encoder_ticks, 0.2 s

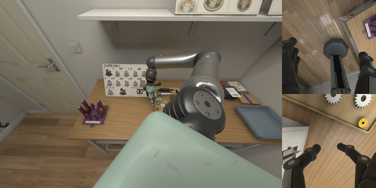R joints 107 92 -124 107 -74 -5 -46, 351 -527 85, -2 1 -100, -88 48 3, 35, tips 0 -27 145, 23 102 129, 0 25 147, -23 102 129. L joints 132 21 -129 83 -75 41 -126, 594 191 373, 0 0 -100, 0 -100 0, 126, tips 0 76 145, 23 -74 147, 0 -74 147, -23 -74 147. Torso joints 817. Base. Head -54 48. Camera 101 -66 702, 39 -54 -75, -81 -59 0
3263,3090,636,3271,1201,1996,1526,35,0,-27,145,23,102,129,0,25,147,-23,102,129,3551,2287,582,2988,1196,2514,609,126,0,76,145,23,-74,147,0,-74,147,-23,-74,147,817,0,0,2048,1437,2595

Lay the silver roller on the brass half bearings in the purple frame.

3252,3160,670,3204,1180,1995,1494,35,0,-28,145,23,102,130,0,25,147,-23,102,129,3550,2287,581,2987,1196,2514,608,126,0,76,145,23,-74,147,0,-74,147,-23,-74,147,817,0,0,2048,1437,2595
